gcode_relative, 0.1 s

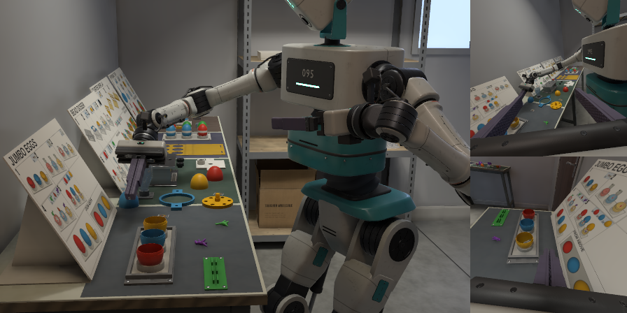R 619 -102 890, 49 67 -56, 81 -59 0, 1. L 348 241 1110, 4 -99 -15, -100 -4 0, 128. Base. Camera 1081 1181 1325, -50 -83 -24, -86 51 1

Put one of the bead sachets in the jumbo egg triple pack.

T1 G91 G1 X0.0 Y0.0 Z0.0 A0.0 B0.0 C0.0 S0.3
